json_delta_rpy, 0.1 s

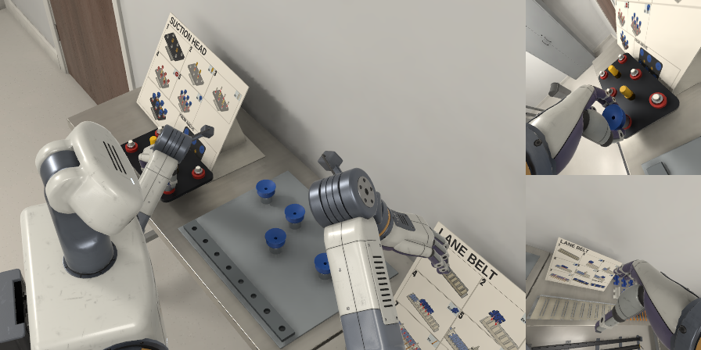R 500 -117 519, 0 0 -100, 100 0 0, 96, tips 15 -12 123, 21 106 124, 4 106 125, -13 107 122, -28 104 102. L 229 613 102, 0 0 -100, 30 -95 0, 42, tips 16 -18 125, 24 -75 126, 6 -75 125, -10 -40 66, -21 -39 59. Base. Camera 122 -775 1445, 18 69 -70, 96 -28 -3

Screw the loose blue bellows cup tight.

{"left": {"position": {"x": 0.6, "y": 0.0, "z": -0.2}, "rotation": {"roll": 0.0, "pitch": 0.2, "yaw": -12.0}, "grip": 0.26, "thumb": {"thumb_x": 0.7, "thumb_y": -7.8, "thumb_z": -2.0}, "index": {"index_x": -0.4, "index_y": 4.0, "index_z": -1.0}, "middle": {"middle_x": 0.0, "middle_y": 3.4, "middle_z": -1.3}, "ring": {"ring_x": 0.0, "ring_y": 0.0, "ring_z": -1.0}, "little": {"little_x": 0.3, "little_y": -0.1, "little_z": -1.4}}}
